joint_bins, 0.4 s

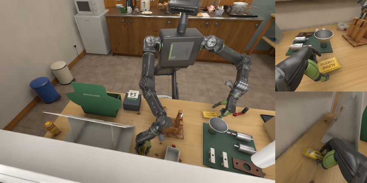R joints 59 10 -37 41 -9 -84 123, 698 -311 25, 47 -6 -88, -12 -99 1, 14, tips 15 26 124, 15 66 125, 6 44 66, -9 40 58, -21 40 53. L joints 29 64 -43 111 73 -41 36, 463 210 47, -7 -54 -84, -99 13 -1, 50, tips 15 -2 124, 15 -91 125, 6 -43 75, -10 -40 67, -21 -39 59. Torso joints 347. Base. Camera 943 -329 756, -70 1 -71, 3 100 -2

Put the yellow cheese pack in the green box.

128 128 128 128 128 128 128 0 128 128 128 128 128 128 128 128 127 127 129 128 128 128 127 123 118 123 125 112 132 134 101 128 121 128 128 136 128 128 128 128 128 128 128 128 128 128 128 128 128 128
